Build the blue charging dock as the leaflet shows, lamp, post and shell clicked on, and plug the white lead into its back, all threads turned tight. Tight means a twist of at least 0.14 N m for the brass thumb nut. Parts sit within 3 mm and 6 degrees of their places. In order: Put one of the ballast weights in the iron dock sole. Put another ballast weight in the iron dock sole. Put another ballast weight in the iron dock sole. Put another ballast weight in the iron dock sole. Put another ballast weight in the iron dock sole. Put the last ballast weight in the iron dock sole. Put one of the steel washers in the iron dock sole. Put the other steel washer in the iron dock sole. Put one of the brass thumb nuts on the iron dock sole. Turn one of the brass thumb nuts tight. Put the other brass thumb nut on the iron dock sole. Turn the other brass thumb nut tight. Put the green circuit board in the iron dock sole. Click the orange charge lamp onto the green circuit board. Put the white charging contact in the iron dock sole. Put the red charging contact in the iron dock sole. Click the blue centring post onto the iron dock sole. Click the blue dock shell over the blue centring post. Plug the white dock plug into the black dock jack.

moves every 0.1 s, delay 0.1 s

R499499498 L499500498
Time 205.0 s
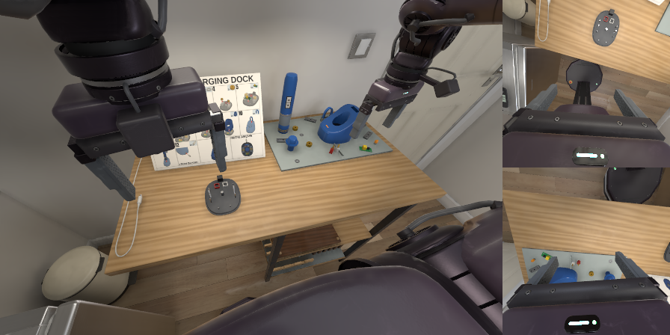C549 R580577351500600500408500461110e596498277 L474550289500600500592500540110e427480220

hold
L499499499500499500500
L499499499501497500500
R500499499 L498500499501495499500
L497501500501493499500
L496501501501491499500
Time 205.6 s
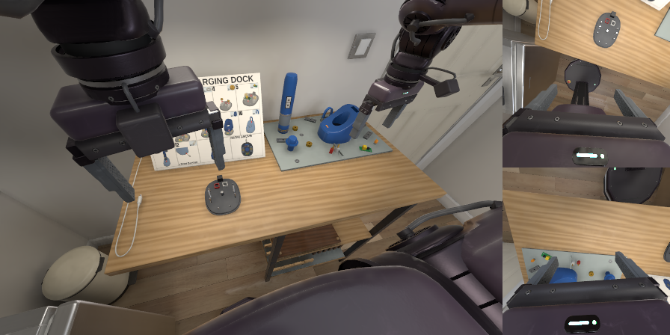C549 R580577352500600500408500460110e595498277 L474550290501600501589499545110e426480221

L496500501501489499500
L495500501501488499500e498501500
L494501501501486499500e497501500
L494501502501483498500e494502502
L493501502501482498500e493502502
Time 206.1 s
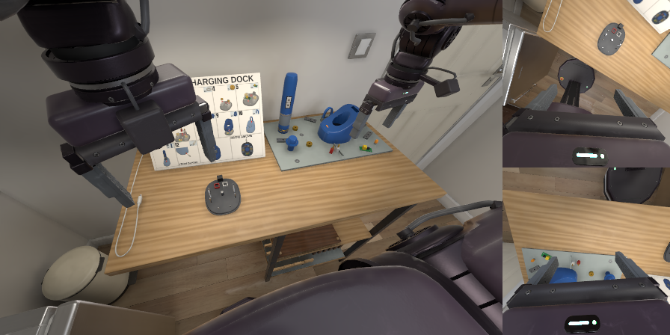C549 R580577352500600500408500460110e595498277 L471551291502600503576497565110e423481221

L492502503501480498500e492503502
L491502503502478498500e491504503
L491502503502477497500e490504502
L490502503501475497500e490504502
L489503503501473497500e490504503
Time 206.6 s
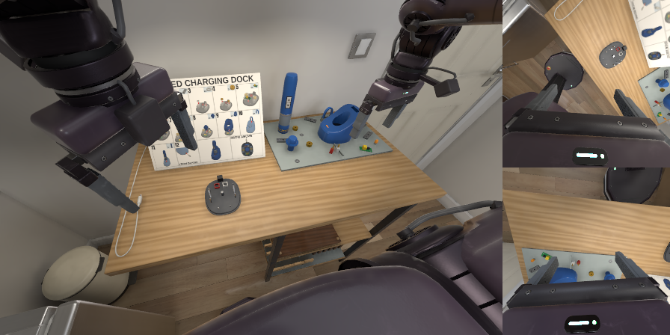C549 R580577352500600500408500460110e596498277 L467552294505600507542492590110e418483221

L489503504501472496500e489505503
L488503504501471496500e488506502
L487505504500469496500e488506502
L487505504500468495500e488507502
L486505503500467495500e487507502
